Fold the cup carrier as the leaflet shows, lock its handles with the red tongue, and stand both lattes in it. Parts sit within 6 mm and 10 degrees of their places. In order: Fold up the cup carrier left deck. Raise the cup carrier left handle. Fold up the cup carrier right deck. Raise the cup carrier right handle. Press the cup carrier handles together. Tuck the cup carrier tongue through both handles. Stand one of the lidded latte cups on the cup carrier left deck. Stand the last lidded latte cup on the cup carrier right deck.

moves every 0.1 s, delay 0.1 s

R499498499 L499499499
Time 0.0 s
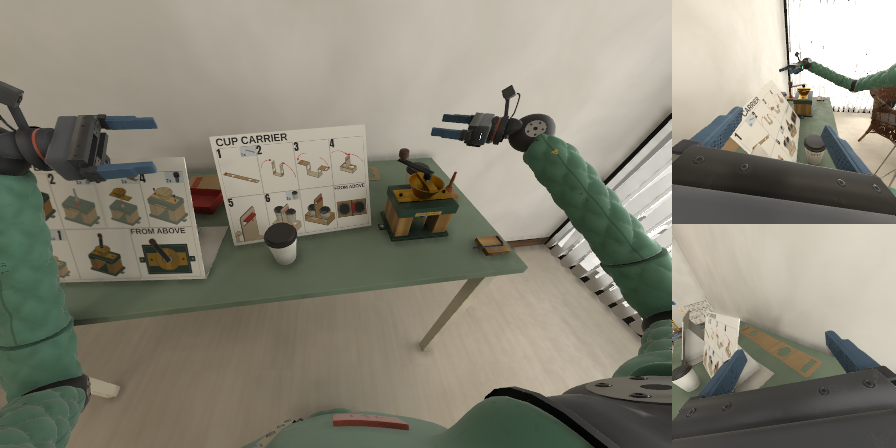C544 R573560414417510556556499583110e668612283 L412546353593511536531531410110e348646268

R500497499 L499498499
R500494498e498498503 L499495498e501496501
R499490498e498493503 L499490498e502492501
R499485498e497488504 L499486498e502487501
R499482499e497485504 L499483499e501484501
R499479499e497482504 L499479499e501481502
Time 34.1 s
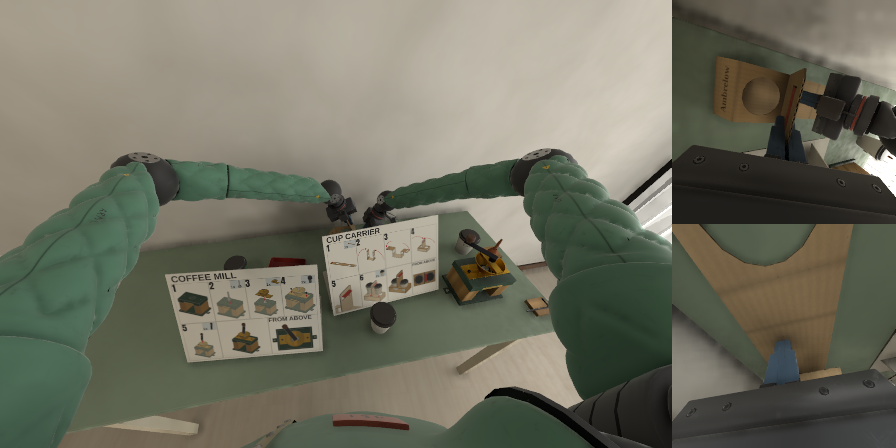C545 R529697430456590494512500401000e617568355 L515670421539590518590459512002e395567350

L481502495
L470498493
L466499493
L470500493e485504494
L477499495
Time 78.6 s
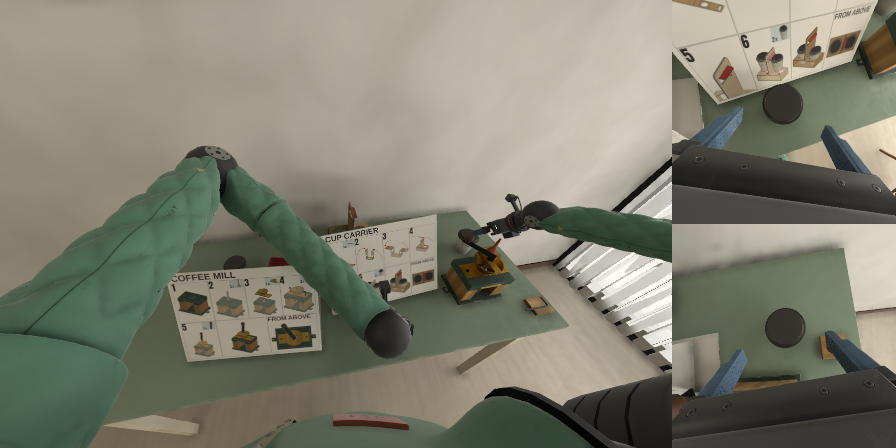C544 R642658397486585551596500526110e686556261 L530658316518585550595500467110e426565357

R495521513 L502521513e502508499
R495525516e490501538 L504525516e502511499
R494528517 L504528516e503514498
R495526517 L504528516501500500500e504515498
R495524512e488508533 L503523513
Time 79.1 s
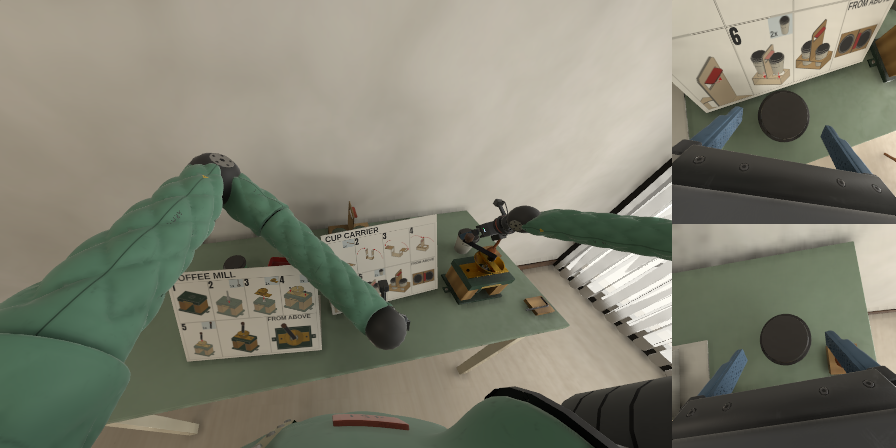C544 R640670405486585551596500526110e683556275 L532670324517585550595500467110e427570357

R495519511e489509529 L504519511
R496513506e491509522 L503513507
R497507504501500499500e493505517 L501509504
R498503501 L500504501500500500500
L499500499
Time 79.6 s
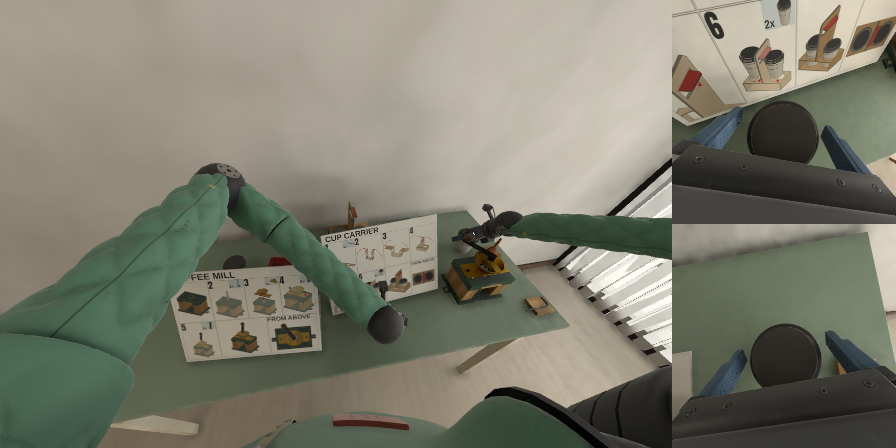C544 R638680411486585551596500526110e680559284 L534680329517585551595500467110e428575355

hold
hold
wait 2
R499499499500500500460 L499499499500500500460
hold
R498498498
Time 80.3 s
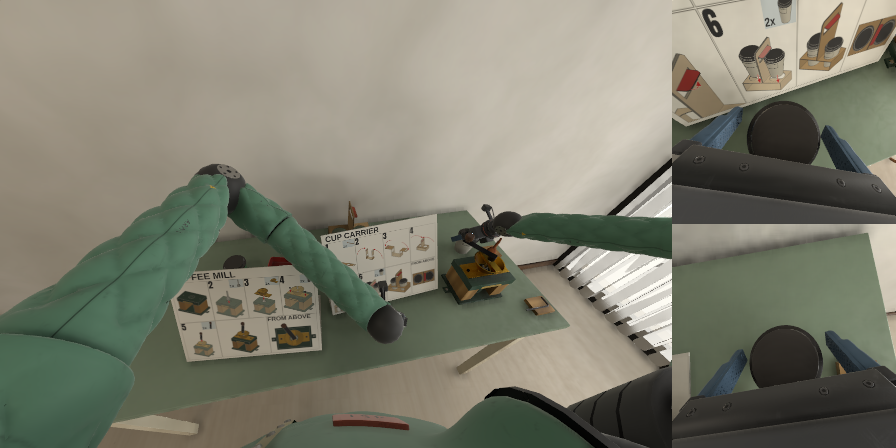C544 R638681411486585551596499526110e680559285 L534681330517585550595500467110e428575356

hold
hold
hold
R499495498 L499494499
R499490498 L499487499
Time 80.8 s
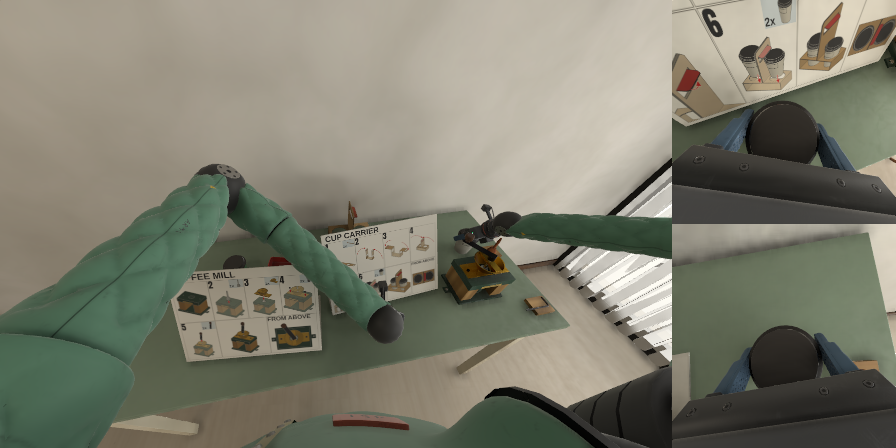C544 R638681411486585551596500526082e679559285 L534681330517585550595500467082e428575355

R498485499 L499477501500501500500
R497481500500499500500 L497467503e494475503
R493478502500498500500 L495460507500502500500e490467503
R488478506500495500500 L493456510500504500500e486461502
R483481510500493500500 L492453514500504500500e481457501
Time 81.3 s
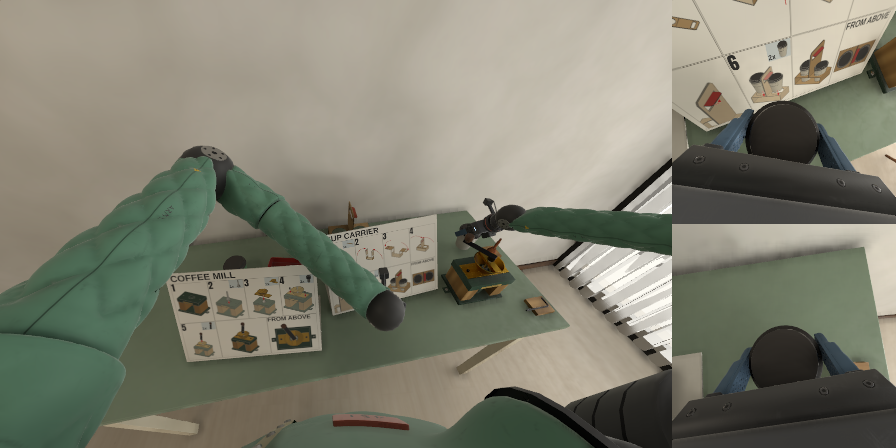C544 R636673412485585551596500529082e680557283 L533665332518585550594500465082e424565357

R478482514500491500500e494499514 L491450516500505500500e479455498
R475483515500489500500e490499524 L491449517500505500500e477454496
R474485514500488500500e489498526 L491450517501505499500e476455494
R473484514501489500500e489499526 L490451517500505500500e475456492
R471487510501489500500e488501525 L490452519500506500500e475458489
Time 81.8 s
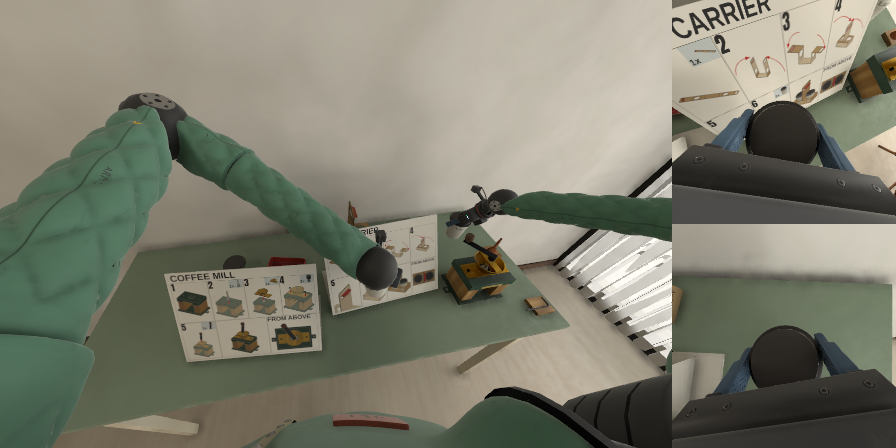C545 R625665420476585547588500547082e678556289 L529639342523585548590500456082e411539355

R468489507500488500500e488502526 L490454522500507500500e474461487
R467492504500488500500e487503525 L489457526500508500500e474465485
R466494503500489500500 L489459531500508500500e473468485
R465494502500488500500 L488461534501509499500e473472484
R465494501500488500500 L487463534501510499500e476473483
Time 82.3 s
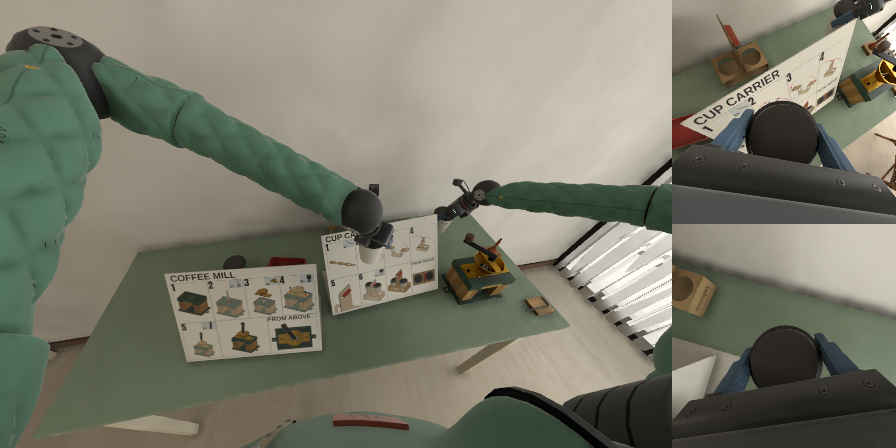C545 R608661425466585541576499565082e674556298 L524616357529585544583500444082e396518347

R465495501500488500500 L487463535500510500500e479477484
R466494501500489500500 L487469534500509500500e483483487
R466494501500489500500 L486477535500509500500e485491490
R466494501500489500500 L484489535500508500500e487501494
R466494502500488500500 L481502536501508500500e487510498
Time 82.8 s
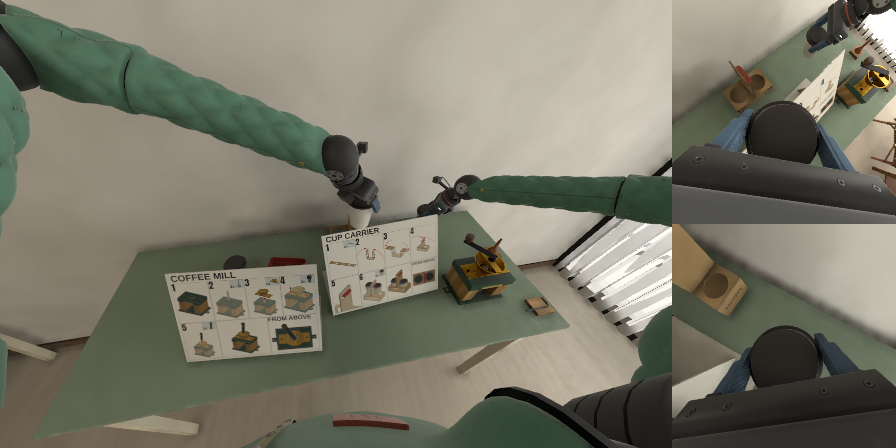C545 R589660427458585532560500580082e669556308 L518601377537585538571500430082e383505338

R465494502501488500500 L478513536501508500500e489519502
R466496500500489500500 L477520536500507500500e491525505
R466497499500489500500 L477525535500507499500e492529506
R466497499500488500500 L480528532500507499500e496531508
R466497497500488500500 L483532528501507500500e500534510
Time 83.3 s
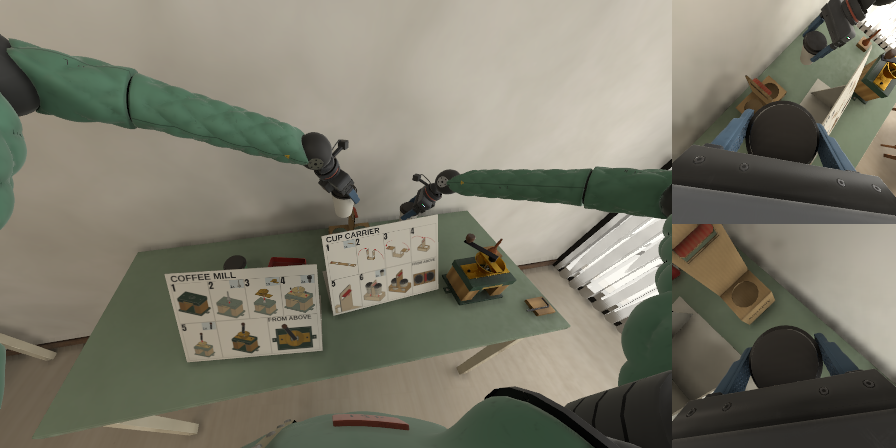C545 R571659428452585522541500591082e662558318 L507611397543585532560500420082e375513337

R466498497500488500500 L486537526501508500500e504538512
R467500497500489500500 L489539522500508500500
R466500497500489500500 L491542519500507500500
R466500496500489500500 L492545518500507500500
R465499497500488500500 L493546518500508500500
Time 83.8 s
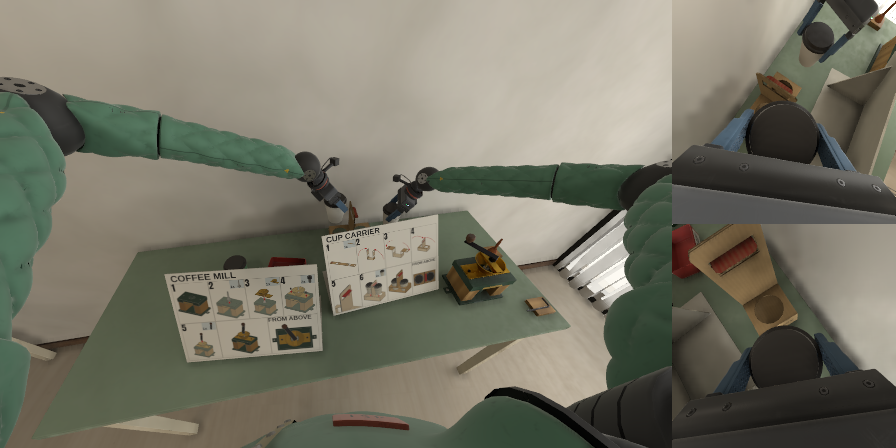C545 R553660427448585510519500598082e654561328 L501634411547585525547500412082e374531341

R467499497500488500500 L494543517501508500500
R468500496500489500500 L494542516501507500500e511549507
R473499497500491500500e475508521 L495537514500506500500e512545505
R477498498501493500500 L496529510500505500500e511540504
R485497498501495500500 L496517506501503500500e509529503
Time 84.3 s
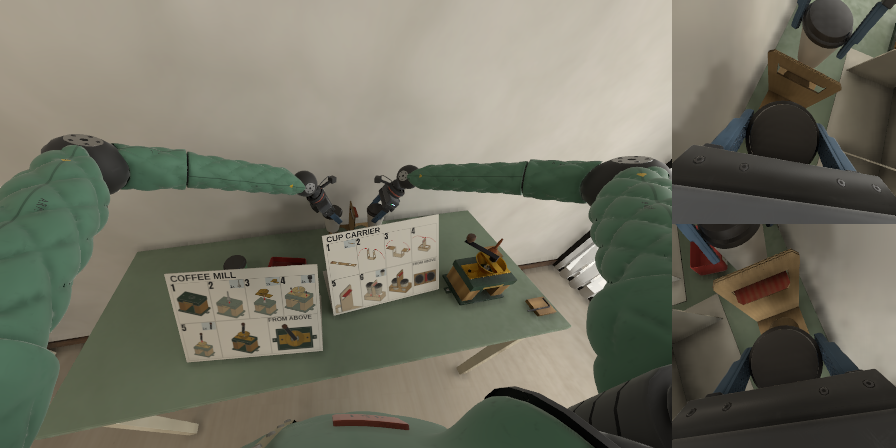C545 R536661426447585500500500600082e644564337 L499658421550585518535499406082e377554343

L498505501e508518503
Le506512502
L500497498500500500500
hold
hold
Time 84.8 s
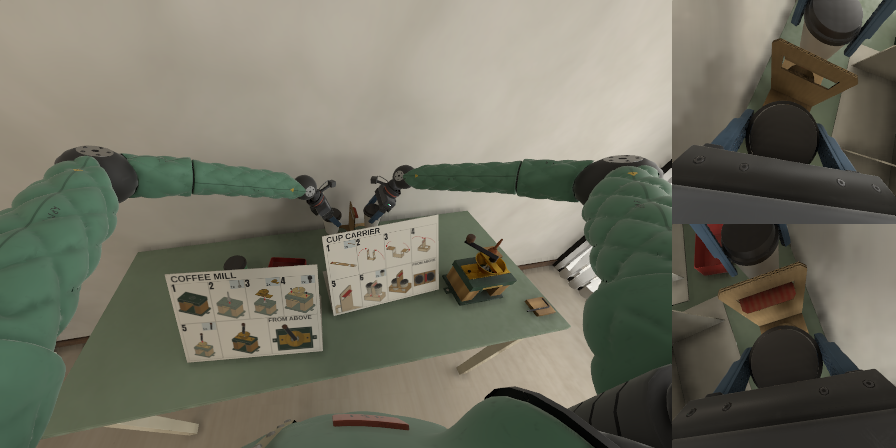C545 R534661426447585498497500600082e642564339 L498661422550585517533500406082e378559344

R494501499 L503501500
R489505498 L508504500
R485507497500500499500 L513506501
R484507496 L515506502
R484506496 L515505500
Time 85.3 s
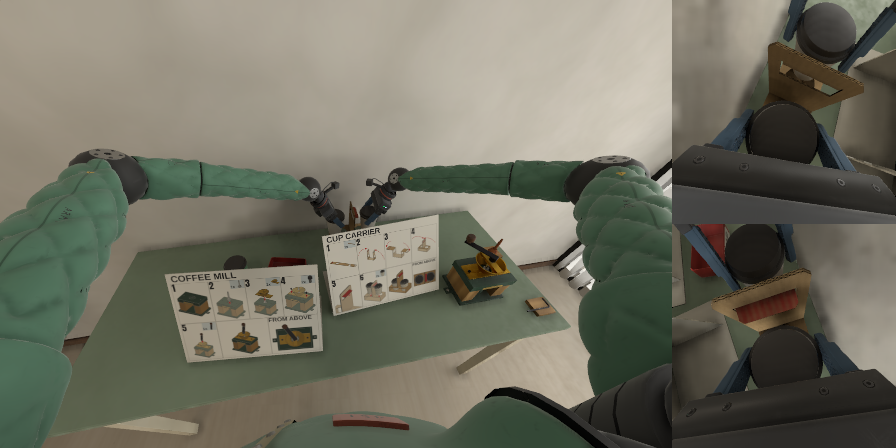C545 R529664426447585498496500600082e639565341 L503664423550585517533500406082e381561345

R486505496 L512505499
R490506497 L508506499
R495509498 L503508499
R498511498 L500511499
R499512498 L499513498e512518503
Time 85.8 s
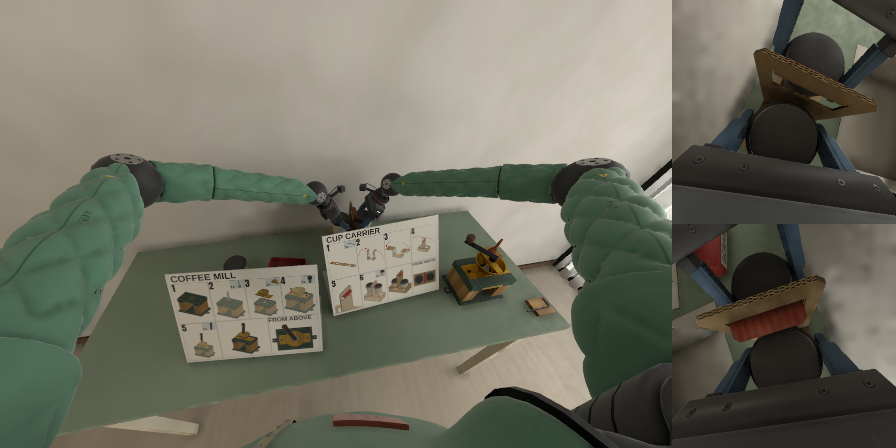C545 R524670425447585498497500600082e635568344 L508669424550585517533500406082e387565347

R499514499 L499514498
R499515499 L500515499
R500514499 L499514498
R500511498 L499510498
R499507498 L499507498
